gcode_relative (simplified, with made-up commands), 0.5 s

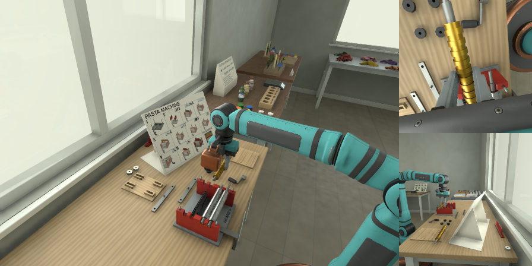R 554 -143 136, -8 -1 -100, -100 2 8, 24. Base. Camera 358 576 740, 34 -78 -53, -90 -43 6

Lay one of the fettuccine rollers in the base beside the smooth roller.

G91 G1 X10.3 Y110.6 Z4.0 A0.0 B1.9 C0.5 S0.0
